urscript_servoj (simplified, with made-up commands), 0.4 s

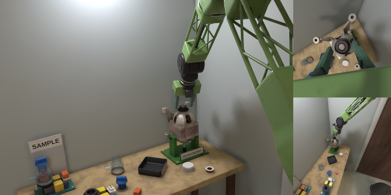R joints 16 40 97 1 17 -1, 958 -254 1021, 42 -11 -90, -27 -96 0, 58. Torso joints 665. Camera -121 475 1513, 84 -43 -32, -47 -88 -7
servoj([0.2769, 0.6995, 1.6898, 0.0122, 0.3034, -0.0127])
rq_move(113)
set_torso([0.665])

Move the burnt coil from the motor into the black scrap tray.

servoj([0.2766, 0.7160, 1.6745, 0.0109, 0.2978, -0.0115])
